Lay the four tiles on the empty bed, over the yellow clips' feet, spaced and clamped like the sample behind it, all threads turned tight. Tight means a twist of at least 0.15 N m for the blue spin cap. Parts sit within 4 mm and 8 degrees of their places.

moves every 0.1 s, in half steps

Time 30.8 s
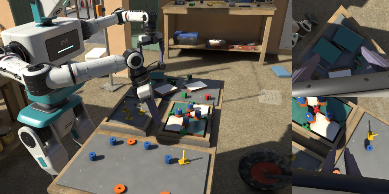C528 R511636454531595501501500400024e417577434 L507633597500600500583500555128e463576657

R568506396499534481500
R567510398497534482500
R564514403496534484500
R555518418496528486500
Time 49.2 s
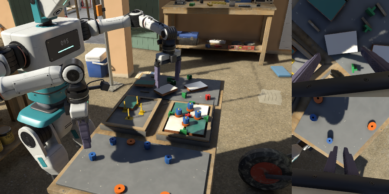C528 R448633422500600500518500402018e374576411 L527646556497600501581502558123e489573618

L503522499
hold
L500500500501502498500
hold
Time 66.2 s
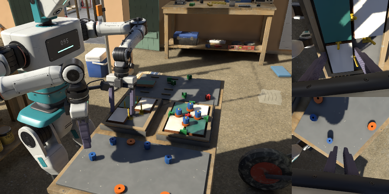C528 R448633422500600500518500402018e374576411 L469653503494598483595500468085e492576586

L501450505500504500503e499468506
L512436528501516498500
L522436557502528497500
L536446586503542495500
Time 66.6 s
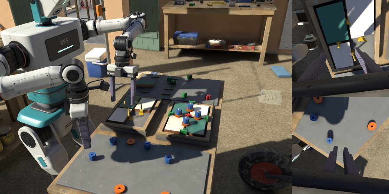C528 R448633422500600500518500402018e374576412 L472641509494599484591499458088e492570593

L544460607504554493500
L548472616505560491500e487492601
L548482621505562491500e480500606
L548490621503562490500e471508608
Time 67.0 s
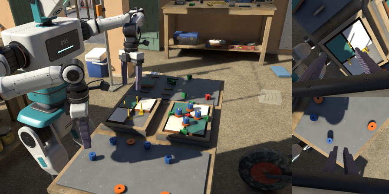C528 R448633422500600500518500402018e374576412 L482634533494599489564496423088e490569616

L549496622502562492500e462512608
L550504620501562491500e454516603
L549510619501562491500e446520600
L549518619501560491500
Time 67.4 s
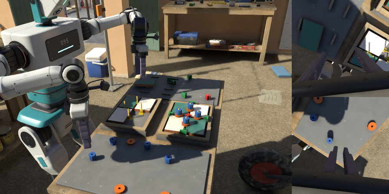C528 R448633422500600500518500402018e374576412 L492634560496600491522492403088e479572639

L547526613498560492500
L542538599497552494500
L533548578499542495500
L519548546500526496500
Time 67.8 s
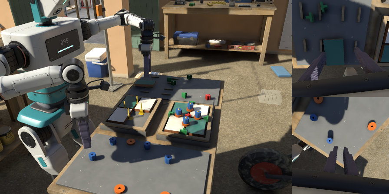C528 R448633422500600500518500402018e374576411 L501642581498599490484490402088e467577654

L508540518499512497500
L504522505
L502506501
hold
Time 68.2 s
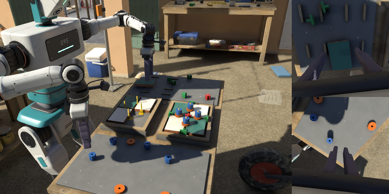C528 R448633422500600500518500402018e374576412 L503648584498599489478489403088e465578655

hold
L498520499497498501500
L497540501496498500500
L499538502
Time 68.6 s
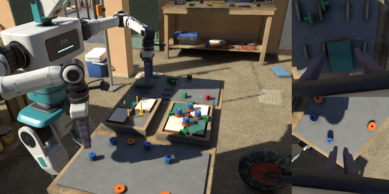C528 R448633422500600500518500402018e374576411 L502653584498599488479488403088e464579656

L500526500497500501500
L500516500
L500510500
L500506500
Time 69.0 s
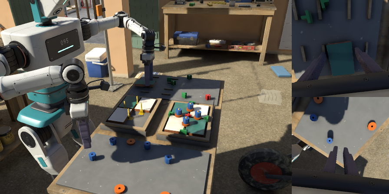C528 R448633422500600500518500402018e374576411 L502656584498599487479487403088e464580656

hold
hold
L500502500500500500460
L500502500500500500460
L500502500498500499460
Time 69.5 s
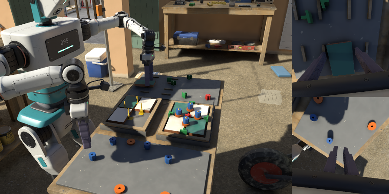C528 R448633422500600500518500402018e374576411 L502656584498599488479487403088e464580656

hold
L498500499500500500460
L498500499500500500490
L498500499499500502490
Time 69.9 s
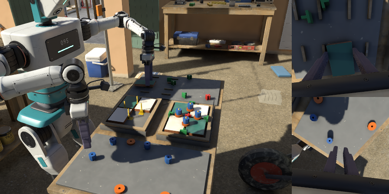C528 R448633422500600500518500402018e374576411 L502656584498599487479487403074e464580656

L500500500499500502490
L500500500500500500500
hold
hold
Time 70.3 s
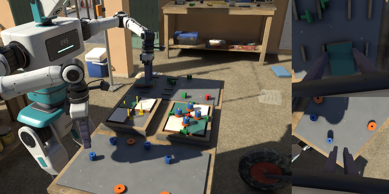C528 R448633422500600500518500402018e374576412 L502656584498599487479487403074e464580656

hold
hold
L500478496
L499456486500494500500
L495444458503480499500
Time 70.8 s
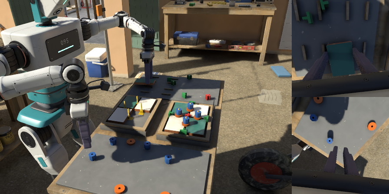C528 R448633422500600500518500402018e374576412 L502652583498599487481487403074e465579656

L491442425504466500500e548480454
L489450401504454500500e566474430
L488462386504446500500e575476407
L485474380505444503500e573478395
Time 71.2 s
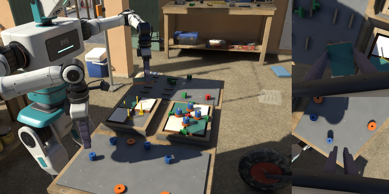C528 R448633422499600500518500402018e374576412 L500641563502600491513491401074e478575641

L484480377503442502500e565476381
L485484380503442502500
L483486379503442502500
L482490376502442504500
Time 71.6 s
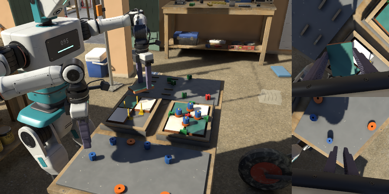C528 R448633422500600500518500402018e374576412 L497638539503600496549495413074e490570614

L482494376502442504500e515486372
L483496379502442504500e502488374
L484498381501444503500e491494377
L484504393501450503500e484502393
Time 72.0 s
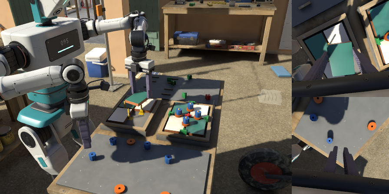C528 R448633422500600500518500402018e374576412 L492637509501600500585499447074e491568584

L487506411501458503500e480504412
L493510440499472502500
L498514468497484501500
L500510488
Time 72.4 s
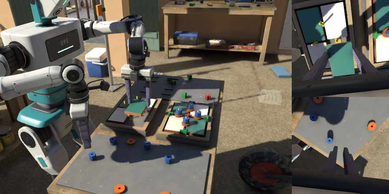C528 R448633422500600500518500402018e374576412 L490639496499600501594501467074e488570570

hold
hold
hold
L502510501
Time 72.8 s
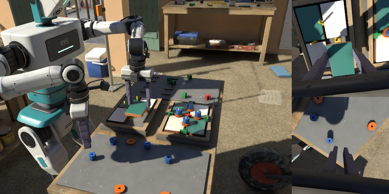C528 R448633422500600500518500402018e374576412 L490640495499600500595501468074e488570570

L502524501
L500536500
L500540500
L500536500
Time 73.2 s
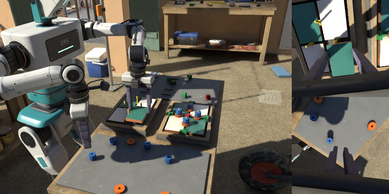C528 R448633422500600500518500402018e374576412 L491648495499600500595501468074e488574570

L499528502
L501520503
L502512504
L501508503
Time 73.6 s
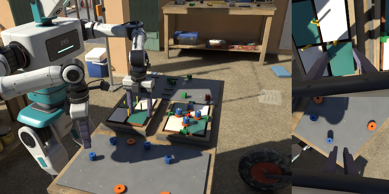C528 R448633422500600500518500402018e374576412 L491652496499600500595501468074e488577570

L499506502
L500504500
hold
L500498500
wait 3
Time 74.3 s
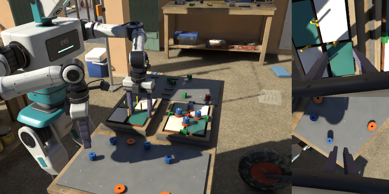C528 R448633422500600500518500402018e374576412 L491653496499600500595501468074e489577570

L503498499
L503500499
hold
hold
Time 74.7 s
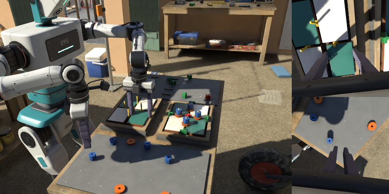C528 R448633422500600500518500402018e374576412 L491653496499600500595501468074e488578570

L500500500
hold
hold
L501502498500500500511
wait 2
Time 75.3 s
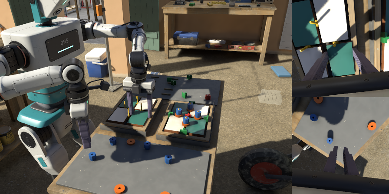C528 R448633422500600500518500402018e374576412 L491653496500600501595501468074e488578570

hold
L500502500
hold
L500498500500500504500
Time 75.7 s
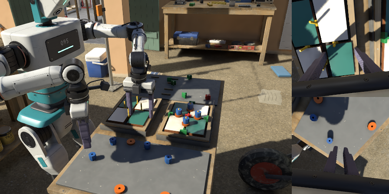C528 R448633422500600500518500402018e374576412 L491654495499600500595501468085e488578570

L500494500503500511500
L500492500504500514500
hold
hold
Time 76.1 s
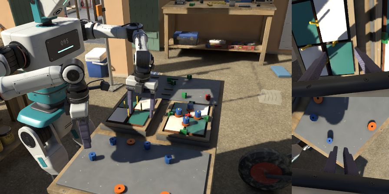C528 R448633422500600500518500402018e374576412 L491653495492600502594508468085e488579568

hold
L500500500500500500521
hold
hold
hold
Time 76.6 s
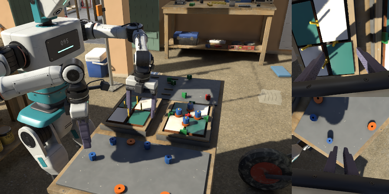C528 R448633422500600500518500402018e374576412 L491653496492600502594508468106e488579568

hold
hold
L494500503e501492503
L483500506
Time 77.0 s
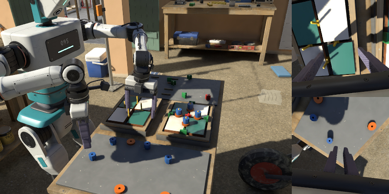C528 R448633422500600500518500402018e374576412 L490653496492600502594508468106e488578569

L478500494
L479500472
L481500468
L486500485
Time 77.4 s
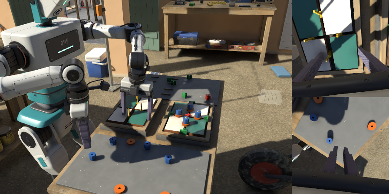C528 R448633422500600500518500402018e374576412 L486653491492600502594508468106e487578565

L489500498500500500500
L492500502
L494500503
L496500502
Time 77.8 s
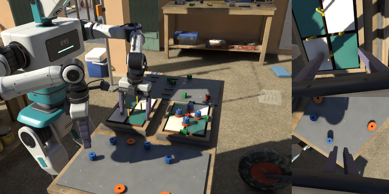C528 R448633422500600500518500402018e374576412 L484653492492600502594508468106e486578565

L497500501
hold
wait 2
L497500501
hold
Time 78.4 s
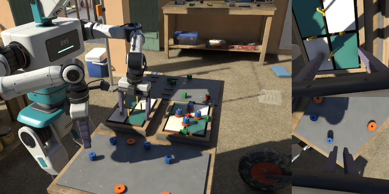C528 R448633422500600500518500402018e374576412 L484653492492600502594508468106e487578565

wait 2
L502498501
L504492500
L503470499
L501450498
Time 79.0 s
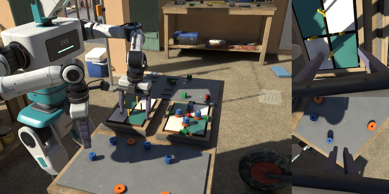C528 R448633422500600500518500402018e374576412 L484650492492600502594508468106e487577565

L503446499
L510452506500496500460e500468507
L538460518496486500460
L568466530491474499460
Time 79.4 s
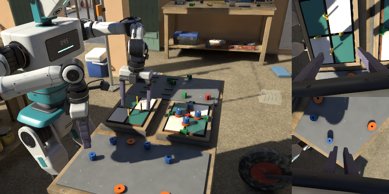C528 R448633422500600500518500402018e374576412 L488639493493600501596507472092e487571568

L591476542488464500460
L604484547487460499469
L611490549487458499500
L612492550485458498500e511502560
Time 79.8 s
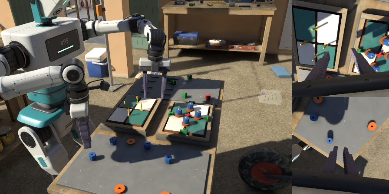C528 R448633422500600500518500402018e374576412 L510635503494599489600506501066e491571582

L612496550486458496500e506500557
L613498552488458493500
L614502551488458493500
L614504551489458491500
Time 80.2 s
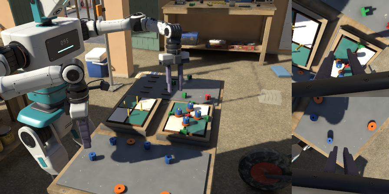C528 R448633422500600500518500402018e374576412 L535634514503598478595504532039e493572593

L616508552489458491500
L615510553488458488500
L615516553489458487500e500508507
L611520551491458488500
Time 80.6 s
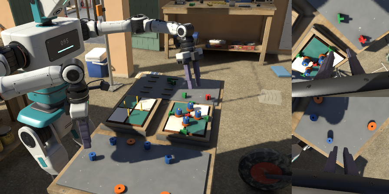C528 R448633422500600500518500402018e374576412 L560637526518595473580502560039e493575595

L598526543493464489500
L577534536496472491500
L546536520497484494500
L519532507499494497500
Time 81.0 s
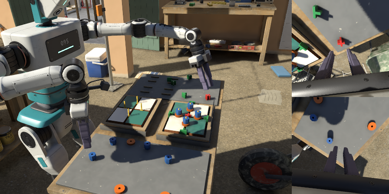C528 R448633422500600500518500402018e374576412 L577643534529592474566501576039e493580590

L506520501501498498500
hold
hold
hold
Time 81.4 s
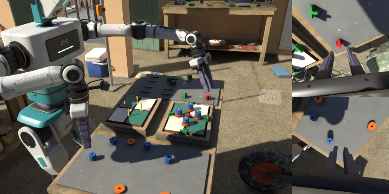C528 R448633422500600500518500402018e374576412 L577646535529592475565500576039e493581589

L500522500500498500500
L500540500
L500540500500498500500
L500524500
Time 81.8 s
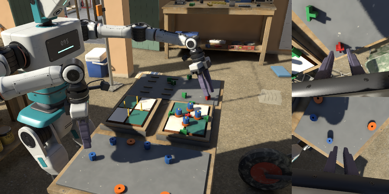C528 R448633422500600500518500402018e374576412 L577651535530592475564500577039e492584589

L500516500
L500510500
hold
hold
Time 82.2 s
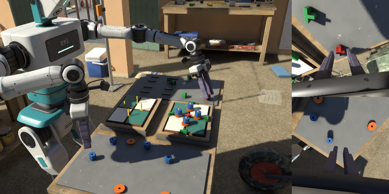C528 R448633422500600500518500402018e374576412 L577655535530592475564500577039e492585589

L500500500500500500461
hold
L500500500
hold
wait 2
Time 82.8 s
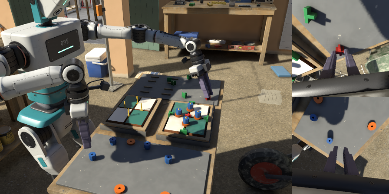C528 R448633422500600500518500402018e374576412 L577655535530592475564500577025e492585589

hold
hold
L497474501
L492448498
L471426490500496500500e503454546
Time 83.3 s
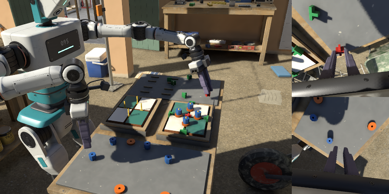C528 R448633422500600500518500402018e374576412 L576647534530592475563500577025e493583591

L443420483500494500500e502446559
L418430478499492502500e496448562
Re497498501 L402446473499490502500e494458554
L394460471501488503500
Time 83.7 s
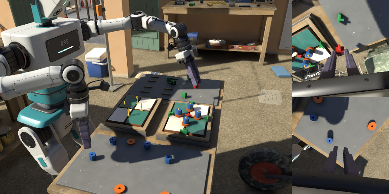C528 R448633422500600500518500402018e374576412 L558633529533592477558500582025e492572604

L391464469501488503500
L386478468501488503500
L387484467499488502500
L387490467499488502500
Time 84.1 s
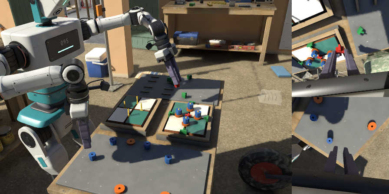C528 R448633422500600500518500402018e374575412 L534628522535592480550500587025e491567608

L386496466501488503500e499476478
L386502466501488503500
L386506466501488503500
L387514467501488503500
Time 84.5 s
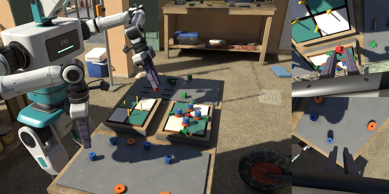C528 R448633422500600500518500402018e374575412 L509628515536592484541500591025e491563602

L389520468499488502500
L395532469499490502500e500500437
L405542472499490502500e497504433
L432554481e497516445
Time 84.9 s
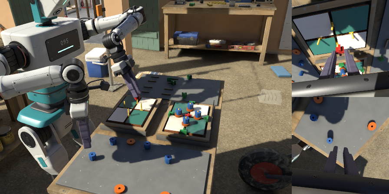C528 R448633422500600500518500402018e374575412 L487636508537592486534501594025e491562588

L462560489499496502500e499524462
L484552495e500524479
L495538497e502522492
L500520500
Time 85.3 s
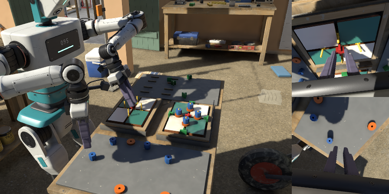C528 R448633422500600500518500402018e374575412 L483646507536592486533501594025e491567583

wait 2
L500500500
hold
L500502500502500501500
L500504500502498501500
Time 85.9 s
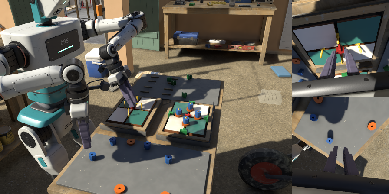C528 R448633422500600500518500402018e374575412 L484647508536592487533501594025e491568583

L500504500
L500506500
L500506500
L500506500
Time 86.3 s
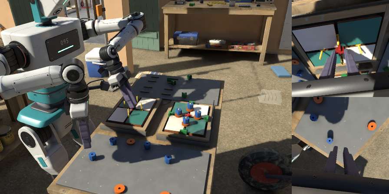C528 R448633422500600500518500402018e374575412 L484648508536592487532501595025e491569582

L500508500
L500510500
L500510500
L500510500
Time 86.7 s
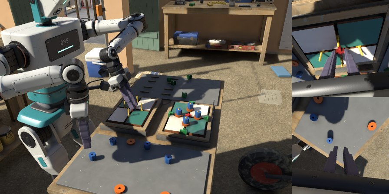C528 R448633422500600500518500402018e374575412 L484650508536592487532501595025e491570582

L500508500
hold
hold
L500502500500500500511
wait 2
